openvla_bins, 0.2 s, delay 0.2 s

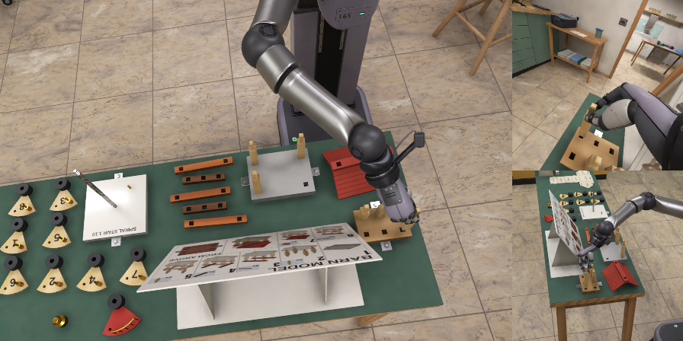R 328 88 841, 59 32 74, 6 89 -45, 0, tips 13 30 105, 13 48 105, 6 37 54, -8 35 48. Base. Camera 958, -9 -43 -90

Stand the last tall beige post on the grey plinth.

112 113 115 128 128 128 0 128 128 128 128 128 128 128 128 128 128 128 128 128 128 128
